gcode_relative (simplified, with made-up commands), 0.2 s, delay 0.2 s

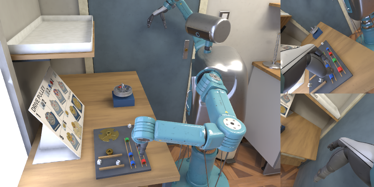R 417 -365 383, 0 0 -100, 100 0 0, 96, tips 15 -12 123, 21 106 124, 4 106 125. L 337 515 74, 1 -2 -100, -41 91 -2, 11, tips 15 -28 124, 15 -65 125, 6 -43 74. Base. Camera 215 1153 694, 17 -86 -48, -98 -21 2

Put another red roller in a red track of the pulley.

T2 G91 G1 X0.3 Y0.4 Z-0.3 A0.0 B0.0 C0.0 S11.3
